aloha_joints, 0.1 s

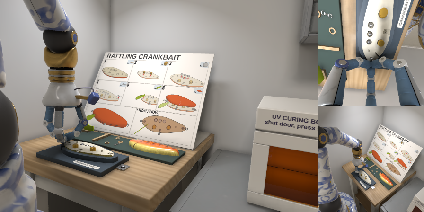R joints -30 14 -43 125 13 46 -137, 405 -59 30, 0 0 -100, -42 91 0, 2, tips 0 -9 133, 8 5 133, -8 4 133. Torso joints 449. Camera -202 -135 229, 95 -26 -18, -26 -97 4
[-0.521, 0.239, -0.759, 2.176, 0.224, 0.807, -2.384, 0.01, 0.000, -0.009, 0.133, 0.008, 0.005, 0.133, -0.008, 0.004, 0.133, 0.449]

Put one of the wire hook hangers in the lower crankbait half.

[-0.516, 0.246, -0.755, 2.181, 0.231, 0.798, -2.390, 0.00, 0.000, -0.007, 0.132, 0.005, 0.003, 0.131, -0.005, 0.003, 0.131, 0.449]
